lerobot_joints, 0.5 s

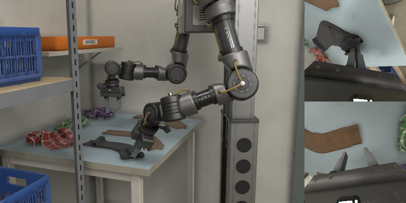R joints 6 -2 -8 95 -6 -102 126, 445 -194 882, 0 0 -100, 93 -37 0, 50. L joints -22 16 -6 101 -34 -39 62, 324 209 803, 42 -36 -83, -17 87 -46, 4. Torso joints 945. Base. Camera 243 1485 1236, 1 -98 -18, -100 -1 -1
{"right_j1.pos": 6.1, "right_j2.pos": -2.0, "right_j3.pos": -7.7, "right_j4.pos": 95.4, "right_j5.pos": -6.1, "right_j6.pos": -102.0, "right_j7.pos": 125.7, "right_grip.pos": 46, "left_j1.pos": -21.7, "left_j2.pos": 16.0, "left_j3.pos": -5.8, "left_j4.pos": 100.9, "left_j5.pos": -34.5, "left_j6.pos": -38.8, "left_j7.pos": 62.2, "left_grip.pos": 4, "t1.pos": 944.7, "forward.pos": 0.0, "left.pos": 0.0, "turn_left.pos": 0.0}

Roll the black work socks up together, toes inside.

{"right_j1.pos": 6.1, "right_j2.pos": -2.0, "right_j3.pos": -7.7, "right_j4.pos": 95.4, "right_j5.pos": -6.1, "right_j6.pos": -102.0, "right_j7.pos": 125.8, "right_grip.pos": 46, "left_j1.pos": -20.5, "left_j2.pos": 13.9, "left_j3.pos": -18.6, "left_j4.pos": 108.9, "left_j5.pos": -7.0, "left_j6.pos": -61.4, "left_j7.pos": 43.5, "left_grip.pos": 4, "t1.pos": 944.7, "forward.pos": 0.0, "left.pos": 0.0, "turn_left.pos": 0.0}
